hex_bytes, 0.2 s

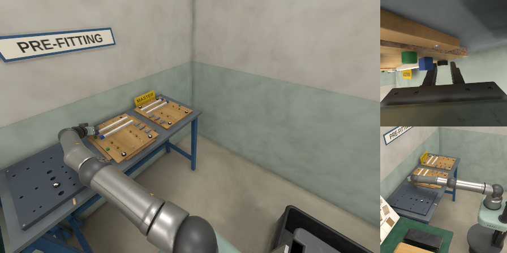R -619 592 707, -10 50 86, -99 -1 -11, 29. Base. Camera 609, 0 63 77, 100 0 0

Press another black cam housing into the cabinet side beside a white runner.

800800800800800800A9F800800800
